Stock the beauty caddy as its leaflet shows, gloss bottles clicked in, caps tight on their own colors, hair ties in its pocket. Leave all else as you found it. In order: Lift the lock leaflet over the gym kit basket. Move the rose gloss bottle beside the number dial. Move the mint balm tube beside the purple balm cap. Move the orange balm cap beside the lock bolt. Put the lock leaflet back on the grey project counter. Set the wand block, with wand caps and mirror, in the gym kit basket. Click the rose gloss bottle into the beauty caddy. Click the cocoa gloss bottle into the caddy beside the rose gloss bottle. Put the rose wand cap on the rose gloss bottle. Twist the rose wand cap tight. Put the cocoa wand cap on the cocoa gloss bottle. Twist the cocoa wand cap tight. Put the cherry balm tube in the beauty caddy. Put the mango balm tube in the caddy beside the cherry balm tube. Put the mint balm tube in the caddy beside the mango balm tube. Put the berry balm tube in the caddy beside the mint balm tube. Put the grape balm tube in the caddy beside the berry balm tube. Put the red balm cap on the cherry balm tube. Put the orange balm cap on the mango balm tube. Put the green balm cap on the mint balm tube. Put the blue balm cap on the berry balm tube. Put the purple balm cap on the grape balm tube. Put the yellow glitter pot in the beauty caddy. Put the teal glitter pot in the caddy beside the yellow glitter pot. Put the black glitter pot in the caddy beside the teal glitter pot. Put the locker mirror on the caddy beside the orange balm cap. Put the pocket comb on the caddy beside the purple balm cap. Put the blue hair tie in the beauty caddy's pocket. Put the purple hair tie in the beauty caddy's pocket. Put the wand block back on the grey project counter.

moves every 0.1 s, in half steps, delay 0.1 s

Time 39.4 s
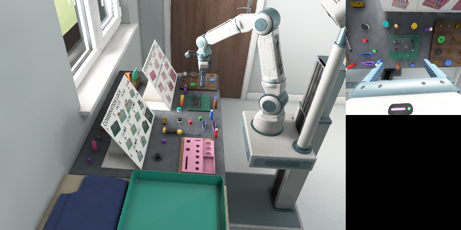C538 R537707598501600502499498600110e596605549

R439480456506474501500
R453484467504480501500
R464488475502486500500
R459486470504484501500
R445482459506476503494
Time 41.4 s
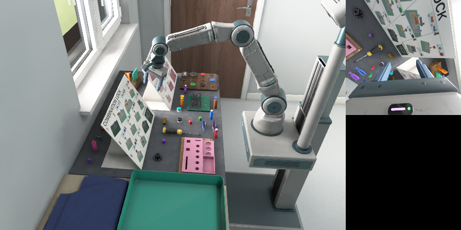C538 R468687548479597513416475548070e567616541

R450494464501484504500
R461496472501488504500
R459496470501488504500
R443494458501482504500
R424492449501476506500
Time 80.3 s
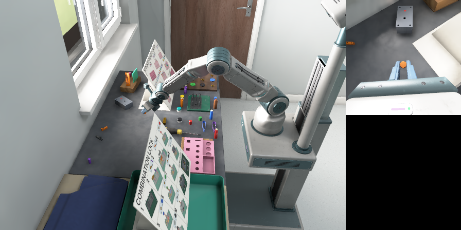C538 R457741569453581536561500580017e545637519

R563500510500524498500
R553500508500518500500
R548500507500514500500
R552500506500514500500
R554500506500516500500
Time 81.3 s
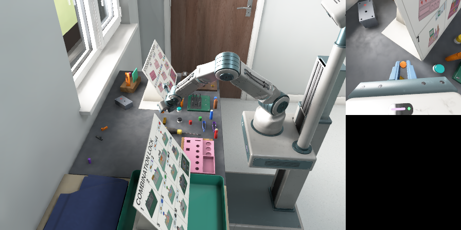C538 R482743573466581548582500558017e550635504

R500522500
R500516500
R500512500
hold
hold
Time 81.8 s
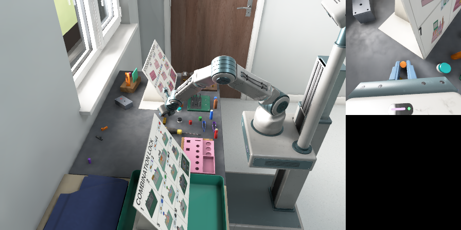C538 R482749573466580549582500558017e547639504

R500506500
R500502500498500500511
hold
hold
R500498500
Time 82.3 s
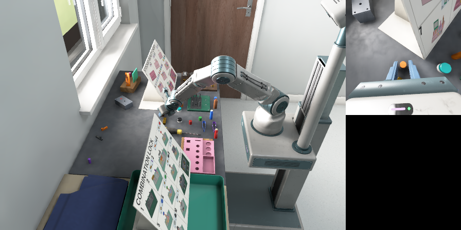C538 R482749573466581548582500558028e547638504

R500496500
R500486500
R500472500
R500458498
R502450498500498498500
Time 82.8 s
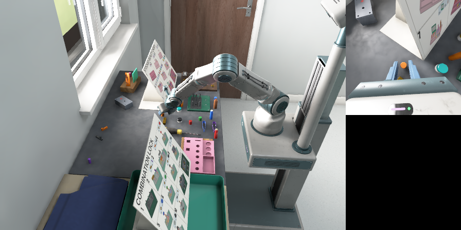C538 R482745573466581548582501558028e549636504

R502456488499492496500
R503468472496482491500
R506464448492472486500
R510452427493464482500
R512446415494462480500
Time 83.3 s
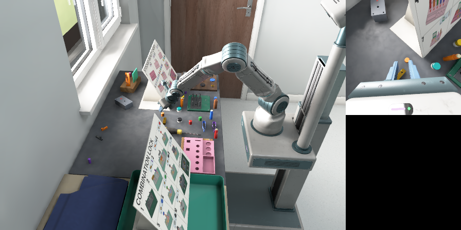C538 R483734565465585539572497570028e558626508

R512448417496464481500
R508458436497472485500
R507470452498480489500
R504474456498482489500
R506468448500478488503
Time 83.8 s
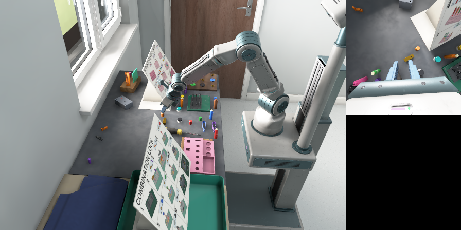C538 R485722546469591527548490587028e571615511

R511456431501472486500
R513446413501468484505
R516442405503464482500
R515442403505464483506
R515442403507466485500
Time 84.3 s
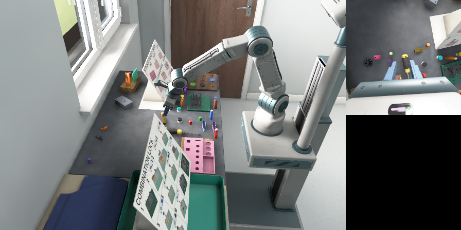C538 R489709526475594522522484596042e579611511

R515442401507466487508
R515442401507466487500
R514444405508468489506
R513450411508472491500
R511456423505476493503
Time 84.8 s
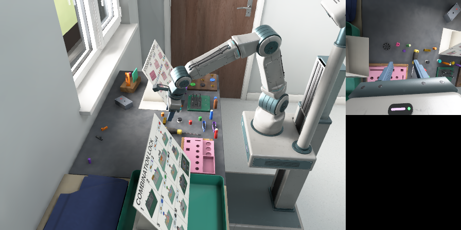C538 R492694500479595521489476597056e585609509

R506468446503482494500
R506476460503488496506
R507474454505486497500
R508468438507480497508
R506460418507474495500
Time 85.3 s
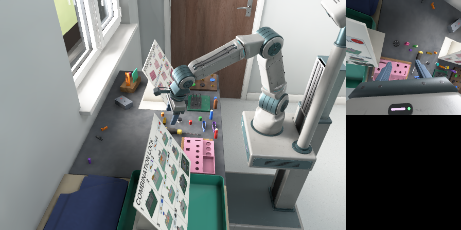C538 R495684483479595522471472592073e586610504

R506454405509468496508
R504452397511464498500
R500454394513460498505e487524451
R492458395512456500500e482532446
R486466393512454502500e478536447
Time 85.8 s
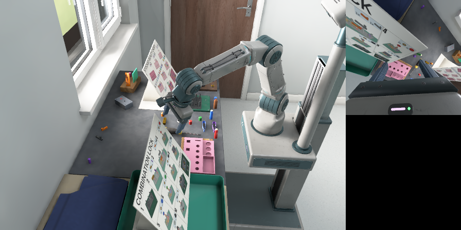C538 R495672457473593523441465573086e583616493

R482474403509456504500
R480482415509460504500
R481490437507468503500
R482494454503474505500
R479494451503470505500
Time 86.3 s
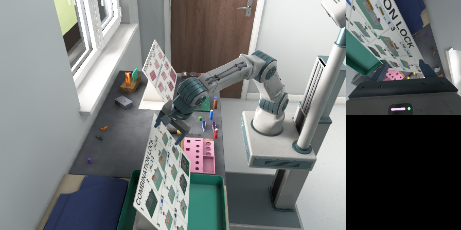C538 R490668436464591520422459547086e577625483

R474494436505462507500
R468500421506456509500
R468502421504454511500
R473504440502460509500
R481506462503472507500
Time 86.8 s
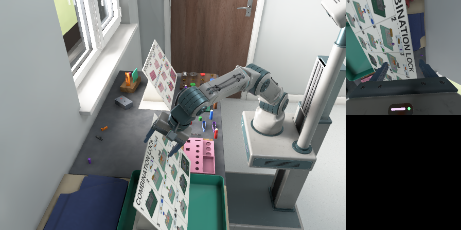C538 R483668419453588509414452517086e572633477

R491504482501484504500
hold
R500498502
hold
R498502502
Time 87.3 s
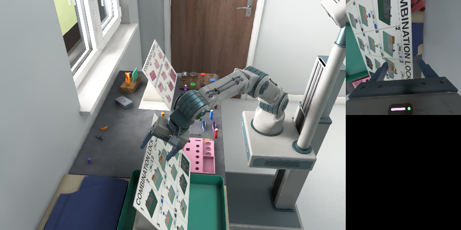C538 R481668416450587505414450507086e570635476

R496512501
R490524500
R484536501
R477540502
R479538504
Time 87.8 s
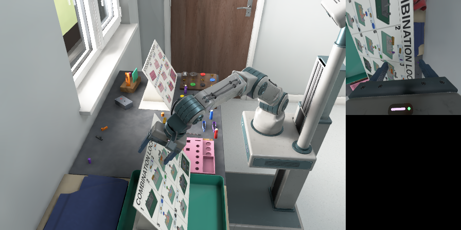C538 R479674416450586505414450508086e569636475

R483532503
R492516500
R496504499
hold
hold
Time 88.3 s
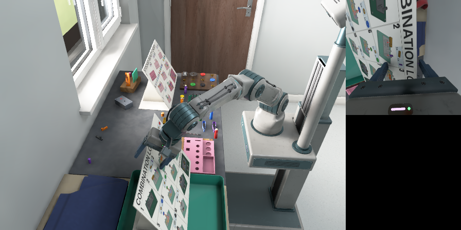C538 R476679416450587505414450508086e567638475

R500500500500500500460
R502500500500500500460
R500500502500500500460
R496504501500500502460
R492510500501500504460
R494510501501500506460
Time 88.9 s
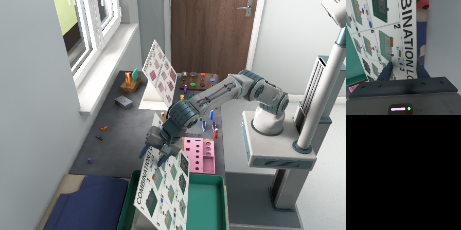C538 R477678416452588504412452508059e566639475

R494510501501500506460
hold
hold
R492512498
hold
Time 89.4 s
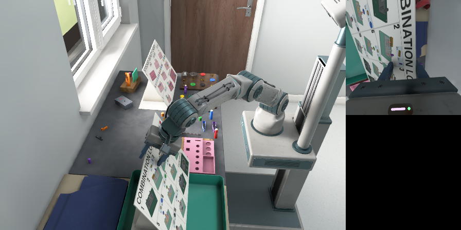C538 R477678416454589504412454508057e566639475

hold
hold
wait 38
R496508499
R500504498
R507498497501500504500
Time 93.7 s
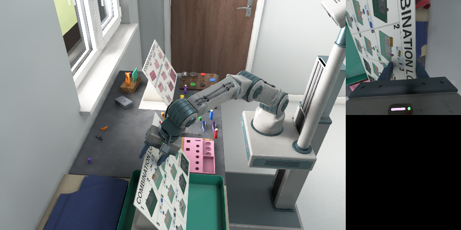C538 R477678416454589504412454508056e566639475

R513492496500500500500
R523484496500500498460
R531482496501500496490
R540478493501500494490
R544478492499500494490
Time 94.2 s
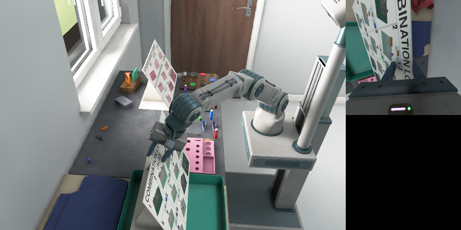C538 R483673416460592503409460509041e567638476

R558474493498498489462
R562478494500500488500
R560486493500500488500
R561492491500500490500
R560494493500500490500
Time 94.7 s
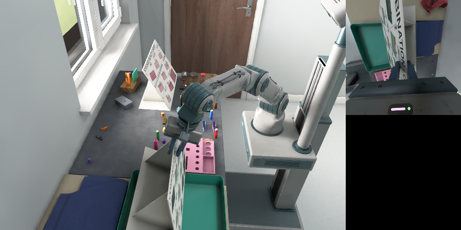C538 R499667414473596502404473509016e571633477

R556494494500500490500
R562494494498500487500
R554494496498500489500
R544496496498500491500
R535498497499500494500
